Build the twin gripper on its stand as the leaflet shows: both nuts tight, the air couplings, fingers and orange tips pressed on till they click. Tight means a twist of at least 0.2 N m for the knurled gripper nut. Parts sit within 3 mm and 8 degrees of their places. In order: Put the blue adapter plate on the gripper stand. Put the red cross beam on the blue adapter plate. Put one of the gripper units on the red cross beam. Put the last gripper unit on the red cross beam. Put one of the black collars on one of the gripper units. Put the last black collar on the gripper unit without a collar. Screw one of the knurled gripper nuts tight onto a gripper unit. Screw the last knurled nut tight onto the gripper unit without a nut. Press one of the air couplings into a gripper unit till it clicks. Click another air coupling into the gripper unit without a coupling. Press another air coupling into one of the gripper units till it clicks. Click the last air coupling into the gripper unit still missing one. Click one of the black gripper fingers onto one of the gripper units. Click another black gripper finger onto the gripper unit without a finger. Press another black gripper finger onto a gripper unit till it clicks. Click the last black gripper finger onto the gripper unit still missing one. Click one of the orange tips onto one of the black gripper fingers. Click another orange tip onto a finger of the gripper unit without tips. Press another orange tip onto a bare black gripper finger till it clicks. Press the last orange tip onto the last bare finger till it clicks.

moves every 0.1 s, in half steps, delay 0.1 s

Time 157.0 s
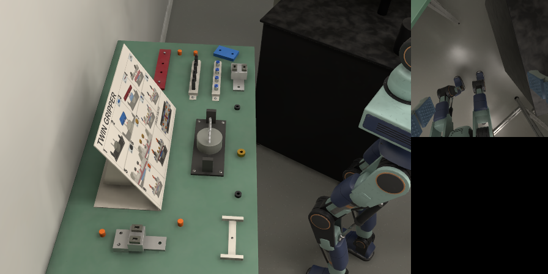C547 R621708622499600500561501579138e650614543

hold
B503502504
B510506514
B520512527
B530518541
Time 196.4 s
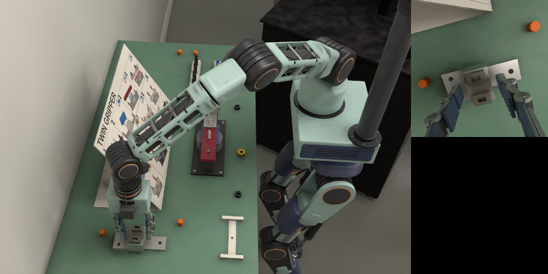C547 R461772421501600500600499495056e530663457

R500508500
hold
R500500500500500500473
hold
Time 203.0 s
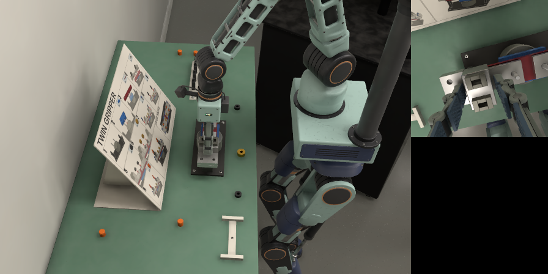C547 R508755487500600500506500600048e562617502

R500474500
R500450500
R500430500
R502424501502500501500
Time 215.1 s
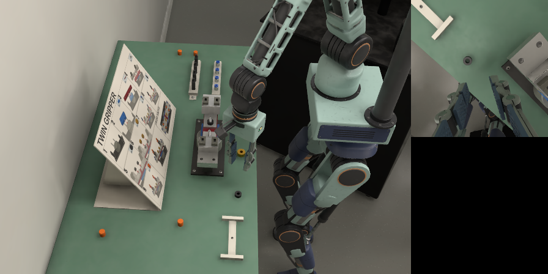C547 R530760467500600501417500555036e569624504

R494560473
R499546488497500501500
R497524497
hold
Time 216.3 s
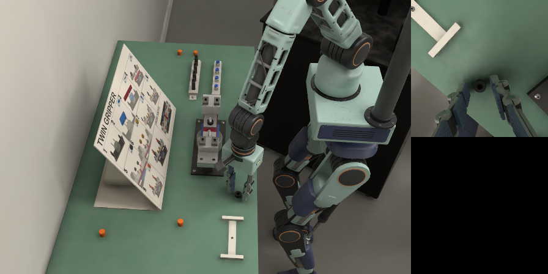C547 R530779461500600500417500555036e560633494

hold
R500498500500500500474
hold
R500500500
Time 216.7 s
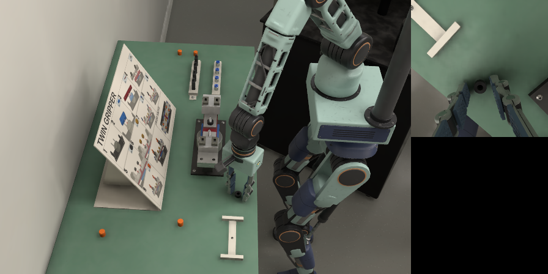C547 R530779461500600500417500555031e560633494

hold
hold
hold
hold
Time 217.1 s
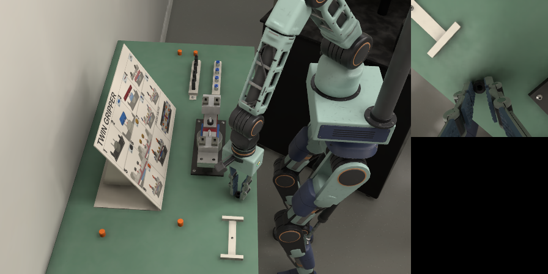C547 R530779461500600500417500555018e560633494

hold
R499478502
R499450506
R500428520
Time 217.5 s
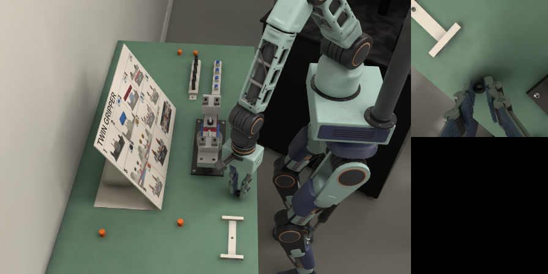C547 R530774462500600500417500555018e563630497

R500418535
R498416548
R496420557
R489426563
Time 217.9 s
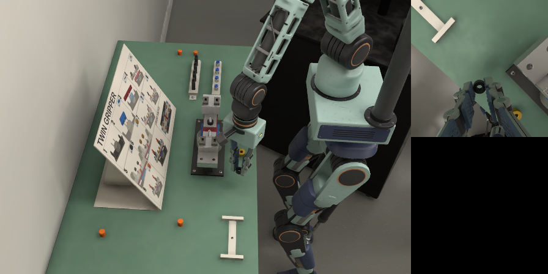C547 R530756472500600499417500555018e574620511

R485432568
R474442572
R465454574
R451472575
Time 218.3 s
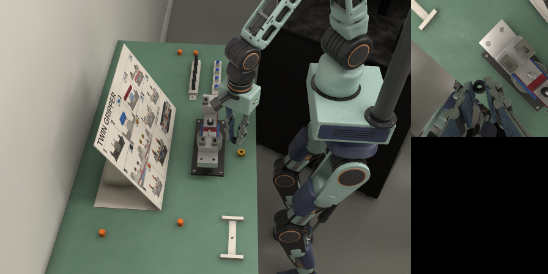C547 R524743487500600499417501555018e582615521

R439492572
R438516560502502501500
R443534545
R462542527e456518487
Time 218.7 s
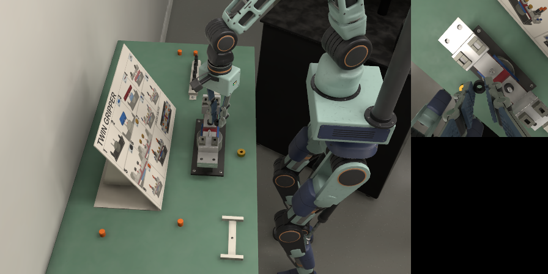C547 R512745501501600499417501556018e574618522

R482538512
R495522502
hold
hold
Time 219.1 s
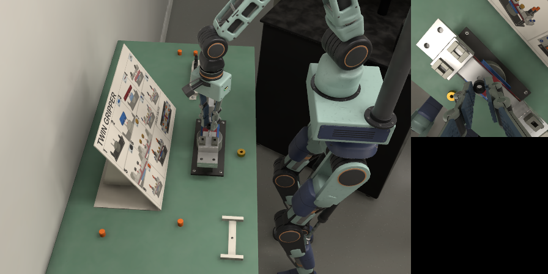C547 R509750502500600500417500556018e570620520

hold
R500504500
R500510500
R500510500
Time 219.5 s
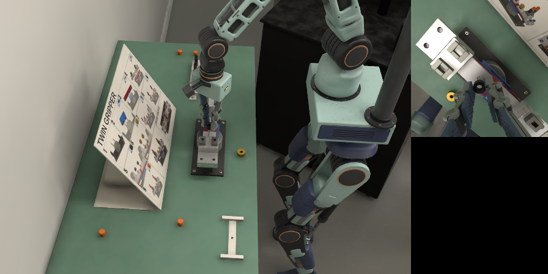C547 R509751502500600500417500556018e569620520

R500510500
R500510500
R500510500
R500508500
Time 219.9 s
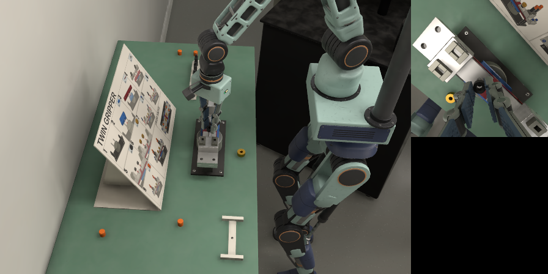C547 R509753502500600500417500556018e568621520

R500506500
hold
hold
hold
R500510500
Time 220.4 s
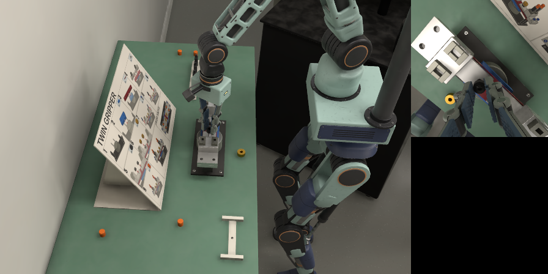C547 R509754502500600500417500556018e567621520

R500520500
R500520500
R500514500
R500508500
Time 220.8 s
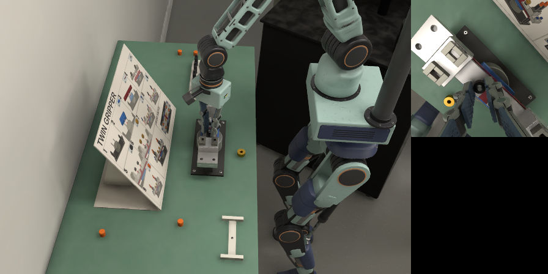C547 R509758502500600500417500556018e565622519

hold
hold
hold
R500500500500500500510
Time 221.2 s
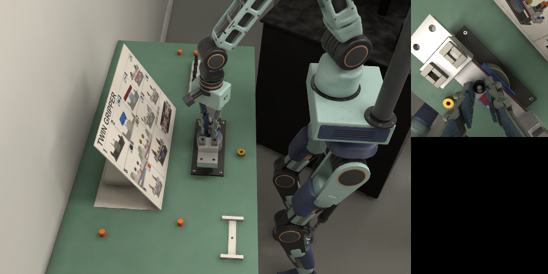C547 R509759502500600500417500556018e564622519

R500500500500500500509
hold
hold
R502488501
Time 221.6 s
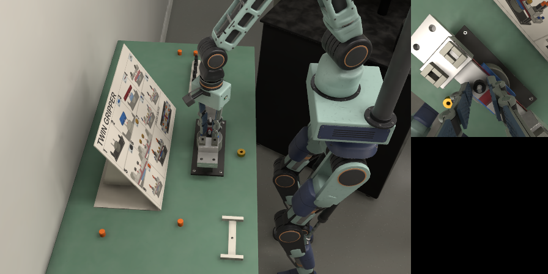C547 R509759502500600500417500556028e564622519

R502466501
R511452505500496500500
R526452510500490500500
R545466512500486500500
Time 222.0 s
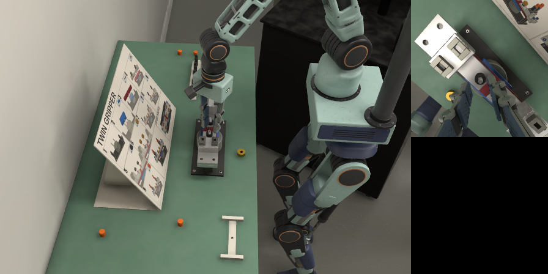C547 R512750503499600500415500553028e573618522

R565490507501484498500
R575522499501484498514
R573550489500484500500
R559568485498482499500
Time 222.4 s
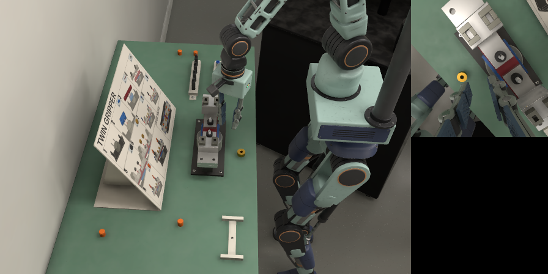C547 R527753503499600500409499542038e580616523

R542576484499484497500
R525570487501488498500
R512556492500490500500
R506534496
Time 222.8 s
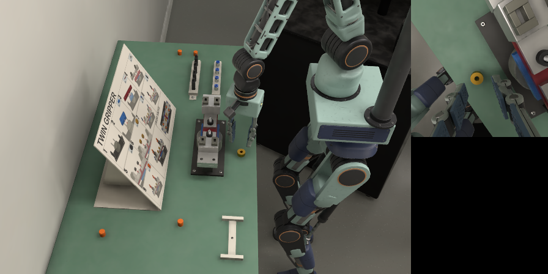C547 R533768501500600500405500533042e569620518

R502514501
R500502500
hold
hold
R503520499500498500500
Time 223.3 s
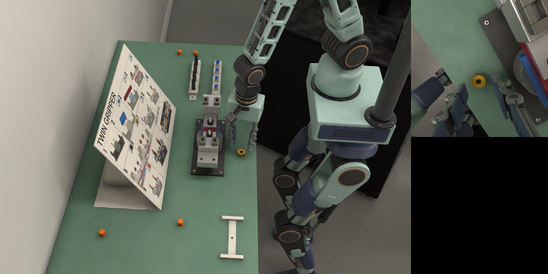C547 R534770501500600500405500532042e568621517

R504538500
R502540501
R500530500
R500516500
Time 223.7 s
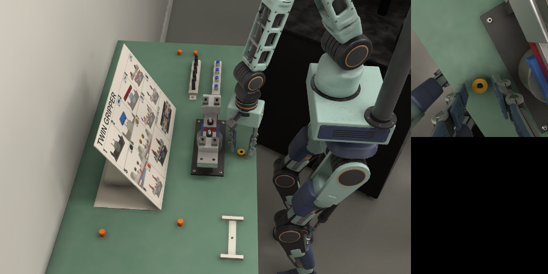C547 R534777501500600500405500532042e561625514

hold
hold
R500500500500500500474
hold
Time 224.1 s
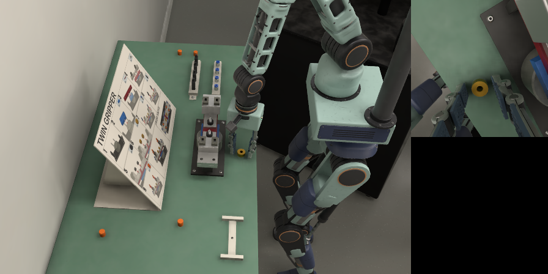C547 R534779501500600500405500532042e560626514

hold
hold
hold
hold
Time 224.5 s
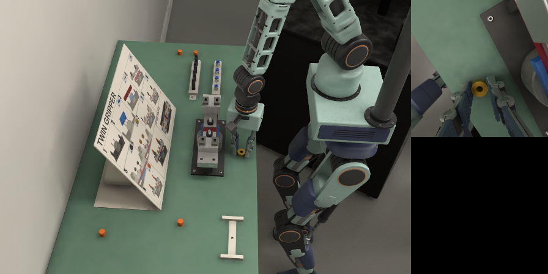C547 R534779501500600500405500532024e560626514

hold
hold
R498478499500498500500
R496452500500496500500
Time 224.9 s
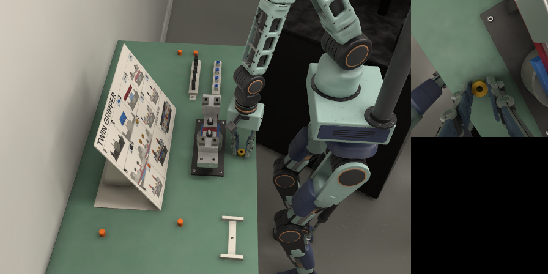C547 R534777500500600500405500531024e562625515

R488430503500494500500
R477420503500490500500
R465418504501488498500
R456420505501486498500
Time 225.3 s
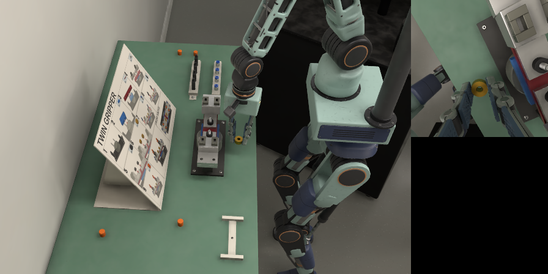C547 R529760501500600499403500524024e575617522

R446428504501486498500
R435438504500484500500
R431462502500484500500
R436488502500486500500e465512491
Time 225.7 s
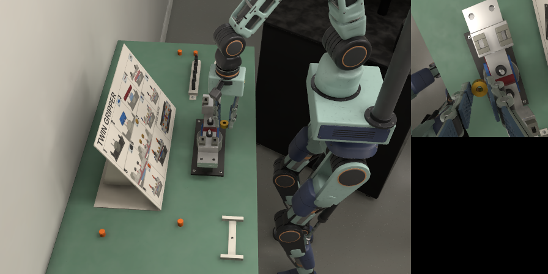C547 R516747502501600499401501513024e576617525

R453512501500490500500
R474522499499492502500
R488516501
hold
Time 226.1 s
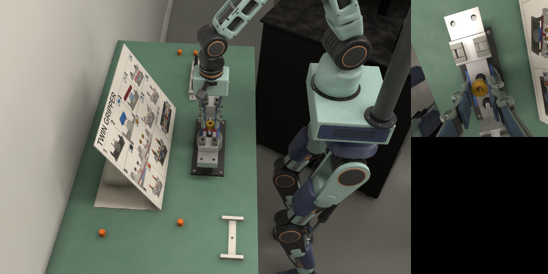C547 R509750502500600499400500507024e569619523

hold
hold
R502504501
R502510501
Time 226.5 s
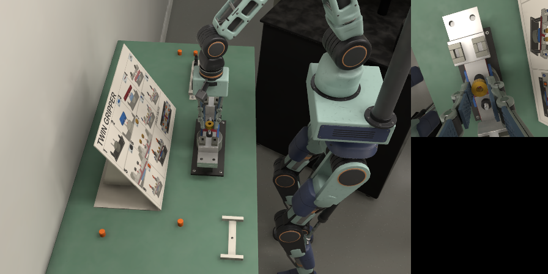C547 R509750502500600499400500507024e569619523

R500510500
R500510500
R500510500
R500510500
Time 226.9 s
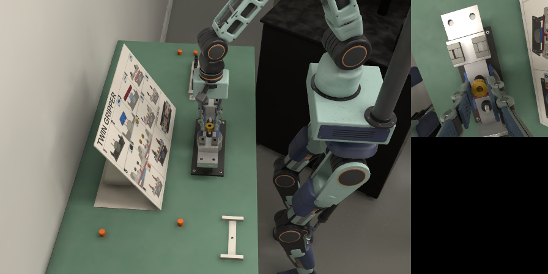C547 R509753502500600499400500507024e568620523

R500508500
R500506500
R500504500
hold
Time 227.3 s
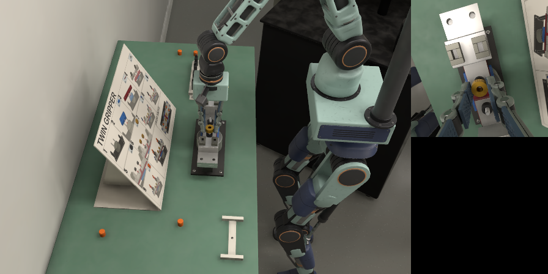C547 R509754502500600499400500507024e567621522

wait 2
R500502500
R500504500500506500500
R500504500501544498500
R502502501501586498500
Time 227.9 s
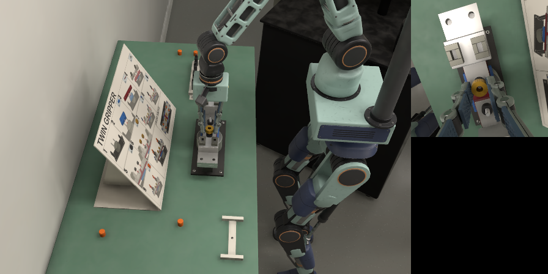C547 R509755502500600499401500513024e566621522

R502502501500602500500
R502502501501604498500
R502502501501604498500
R503502499501604498500
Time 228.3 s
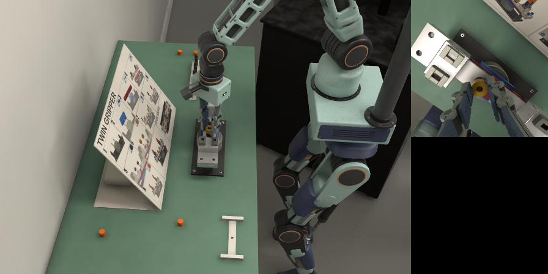C547 R509755502500600499438501579024e568621517

R503502499500604500500
R503502499500606500500
R503502499501606498500
R503502499499604497500
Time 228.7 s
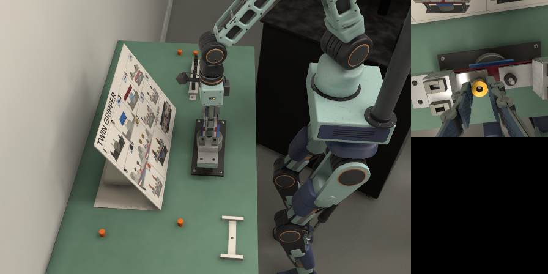C547 R509755502500600500514500599024e569621513

R503502499498606499500e508504473
R503500499500606500500
R503500499501604498500
R503500499501604498500
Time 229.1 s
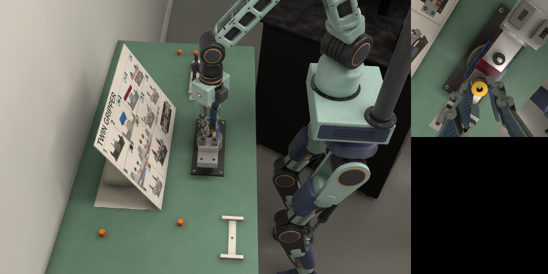C547 R509755502500600499581500559024e570622507

R503500497500606500500
R503500497500604500500
R503500499501604498500
R501500498501606498500
